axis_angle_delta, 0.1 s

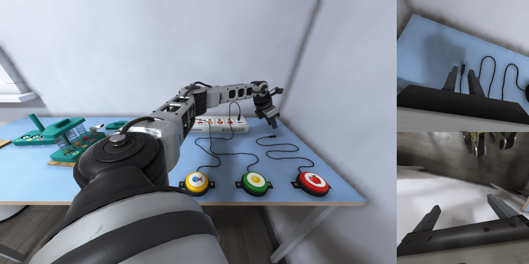R 341 -316 263, 0 0 -100, 0 100 0, 110. L 642 423 77, 54 -18 -82, -33 -95 0, 25. Base. Head 64 33. Camera 79 80 392, 37 75 -54, 90 -44 0

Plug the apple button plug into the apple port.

right position: 0.0 0.0 0.0
left position: 0.5 -0.5 -1.9; gripper: 2.1
base: 0.0 0.0 0.0
head: -0.1 0.0
